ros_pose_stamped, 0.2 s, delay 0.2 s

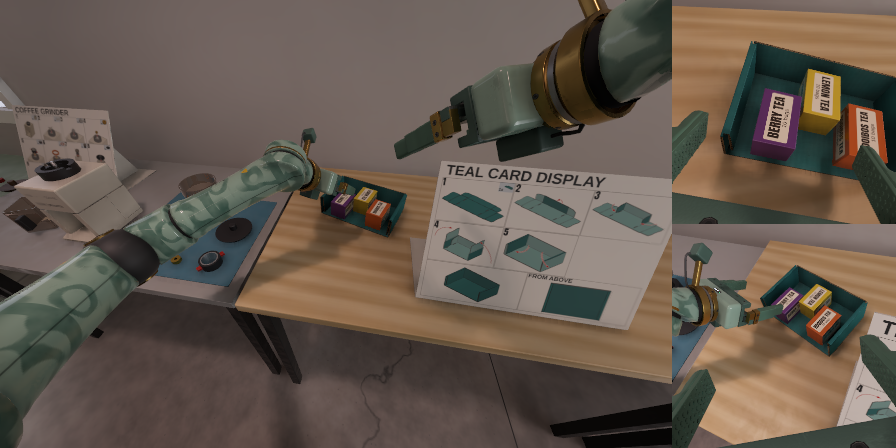R 498 -82 355, 66 39 -64, 51 -86 0, 110. L 692 100 143, 72 -28 -63, -35 -93 1, 109. Base. Head 9 43. Camera 193 12 476, 72 11 -68, 15 -99 0
right_pose: {position: {x: 0.4975, y: -0.0824, z: 0.3554}, orientation: {x: -0.872, y: -0.241, z: -0.411, w: 0.113}}
right_gripper: {position: 0.1096}
left_pose: {position: {x: 0.6919, y: 0.1001, z: 0.1433}, orientation: {x: 0.888, y: -0.160, z: 0.423, w: 0.084}}
left_gripper: {position: 0.1095}
base: {forward: 0.0000, left: 0.0000, turn_left: 0.000}
head: {pan: 0.149, tilt: 0.751}

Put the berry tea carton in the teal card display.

right_pose: {position: {x: 0.4972, y: -0.0823, z: 0.3555}, orientation: {x: -0.872, y: -0.241, z: -0.411, w: 0.112}}
left_pose: {position: {x: 0.6574, y: 0.1131, z: 0.1840}, orientation: {x: 0.889, y: -0.160, z: 0.421, w: 0.085}}
left_gripper: {position: 0.1098}
head: {pan: 0.148, tilt: 0.750}
